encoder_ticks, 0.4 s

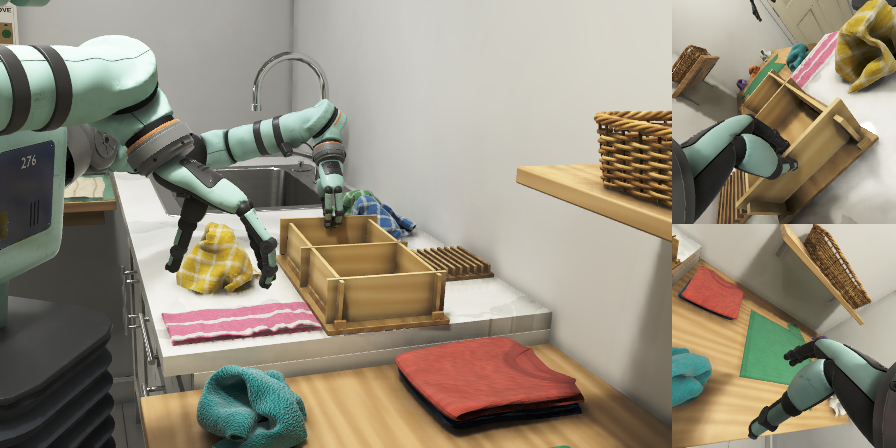R joints 108 76 -75 126 -131 95 -132, 462 -167 203, 0 0 -100, 100 0 0, 81, tips 13 -10 103, 18 89 104, 3 90 105. L joints 13 75 14 86 142 -108 -25, 419 483 78, 1 -3 -100, -49 87 -3, 0, tips 12 -33 104, 17 -45 105, 2 -46 105. Torso joints 239. Base. Camera 721 -806 443, -21 94 -27, 97 23 3
3272,2911,1189,3479,561,3128,550,81,13,-10,103,18,89,104,3,90,105,2194,2901,2209,3024,3664,820,1758,0,12,-33,104,17,-45,105,2,-46,105,239,0,0,2048

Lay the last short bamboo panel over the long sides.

3272,2908,1189,3476,560,3129,550,81,13,-10,103,18,89,104,3,90,105,2192,2884,2204,3018,3646,825,1744,0,17,-65,86,16,-25,93,4,-34,99,239,0,0,2048
